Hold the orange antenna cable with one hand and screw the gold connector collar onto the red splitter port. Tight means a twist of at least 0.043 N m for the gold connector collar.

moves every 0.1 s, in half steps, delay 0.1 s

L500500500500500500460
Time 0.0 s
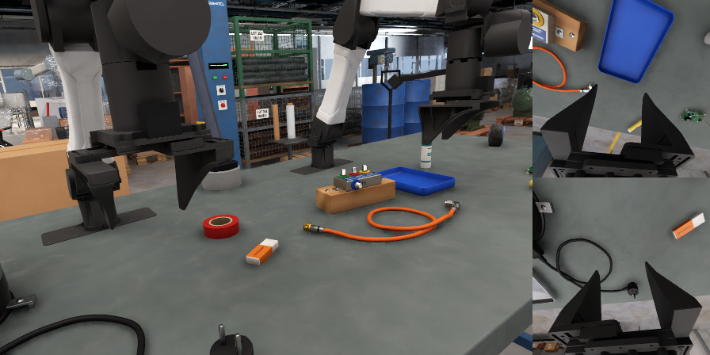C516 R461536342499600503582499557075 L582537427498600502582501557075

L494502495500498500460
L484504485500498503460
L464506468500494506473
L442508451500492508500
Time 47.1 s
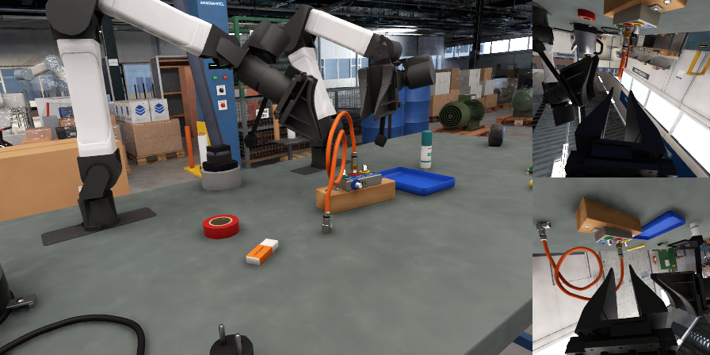C516 R521532420578558476530499595026 L548524430442514420580497441026

hold
hold
hold
hold
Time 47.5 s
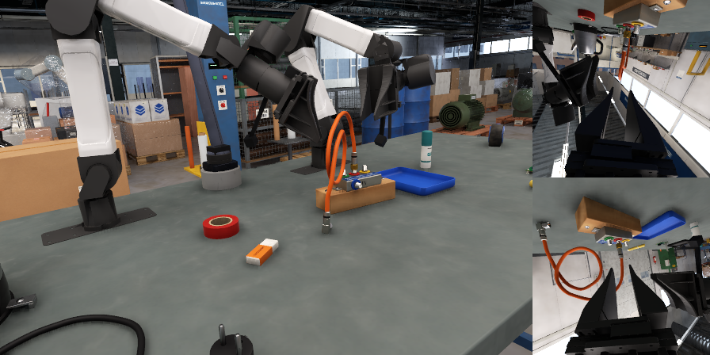C516 R521532420578558476530499595026 L548524430442514420580497441026

done
